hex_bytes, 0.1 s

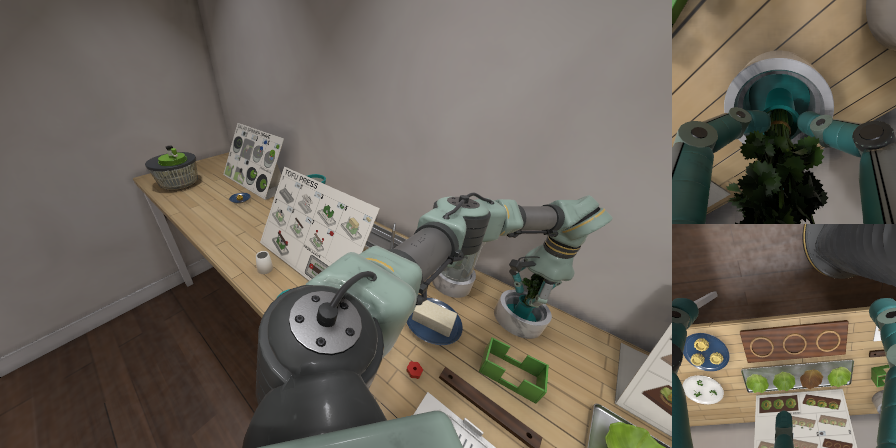R 385 193 -282, 0 100 0, -17 0 99, 142, tips 0 -82 147, 71 41 147, -71 41 147. L 493 536 462, 0 100 2, -62 -2 78, 27, tips 0 22 146, 19 -10 145, -19 -10 145. Base. Head 80 34. Camera 1496, 0 56 83, 100 0 0

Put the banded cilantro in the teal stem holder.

800800800800800800000800800800800800800800800800800800800800800800B6880085280084A7D58067B77DB7FF800800800800800
